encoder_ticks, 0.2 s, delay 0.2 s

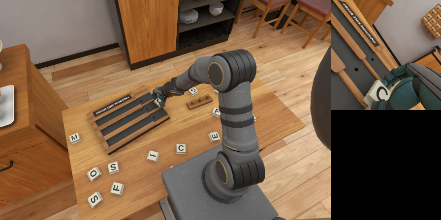R joints 11 35 12 115 122 6 -140, 520 39 55, -1 0 -100, 96 28 -1, 31, tips 13 17 105, 20 60 105, 6 60 105. Torso joints 594. Base. Camera 20 244 794, 49 -24 -84, -43 -90 0
2175,2443,2182,3352,3433,2116,453,31,13,17,105,20,60,105,6,60,105,594,0,0,2048

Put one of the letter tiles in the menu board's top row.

1982,2545,2104,3156,3542,2014,525,16,14,34,101,19,52,103,5,52,102,594,0,0,2048
